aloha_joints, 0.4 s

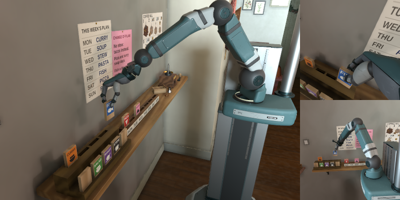R joints 59 28 97 11 40, 428 -546 220, 44 0 -90, 1 -100 0, 8, tips 15 35 125, 21 58 125, 4 57 126. Torso joints 669. Base. Camera 1181 -78 607, -86 -33 -39, -36 93 0
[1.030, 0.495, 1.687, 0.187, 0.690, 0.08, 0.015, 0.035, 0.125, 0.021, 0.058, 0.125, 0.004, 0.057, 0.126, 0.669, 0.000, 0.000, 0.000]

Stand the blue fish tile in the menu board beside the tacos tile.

[1.030, 0.494, 1.688, 0.187, 0.690, 0.00, 0.015, 0.043, 0.122, 0.021, 0.054, 0.124, 0.004, 0.054, 0.124, 0.669, -0.120, 0.000, 0.002]
